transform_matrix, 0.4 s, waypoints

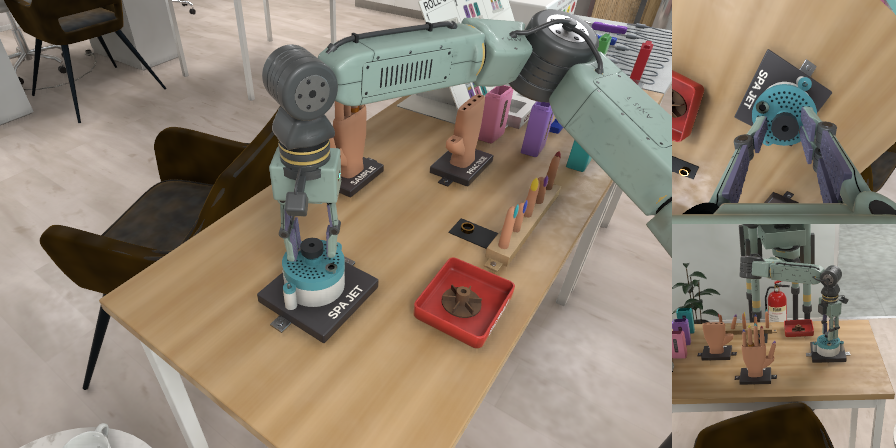R 735 57 107, 0 0 -100, 95 32 0, 42. Base. Camera 462 513 579, 35 -69 -64, -90 -44 -3
matrix: -0.324 0.946 -0.001 0.735 0.946 0.324 -0.004 0.057 -0.003 -0.002 -1.000 0.107; gripper: 0.042
base: 0.000 0.000 0.000

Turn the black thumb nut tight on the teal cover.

matrix: -0.937 0.348 0.001 0.735 0.348 0.937 -0.001 0.057 -0.001 -0.001 -1.000 0.107
